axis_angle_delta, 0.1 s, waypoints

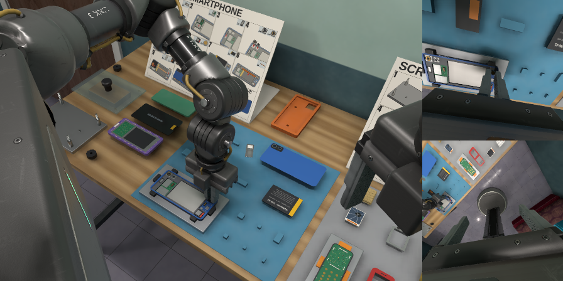R 374 -95 482, 0 0 -100, 0 -100 0, 110. L 383 308 40, 0 0 -100, 47 -88 0, 8. Base. Camera 162 -170 787, 29 62 -73, 90 -43 -1

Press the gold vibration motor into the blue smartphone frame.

right position: 0.0 0.0 0.0
left position: 0.0 0.3 -0.5; rotation: 0.24 -0.31 0.92 0.3; gripper: 0.8
base: 0.0 0.0 -0.1
